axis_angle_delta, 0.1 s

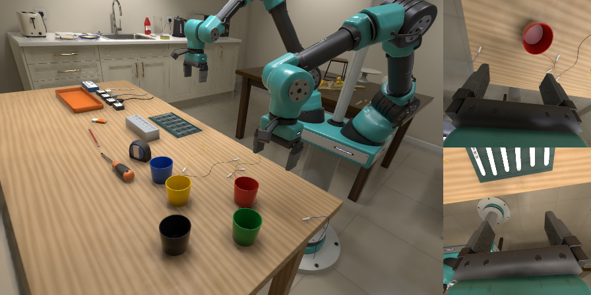R 508 -489 208, 0 0 -100, 0 -100 0, 94. L 723 101 161, 0 0 -100, 0 -100 0, 94. Camera 1240 378 489, -65 -58 -49, -70 70 9

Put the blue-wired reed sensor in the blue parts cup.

left gripper: 5.4
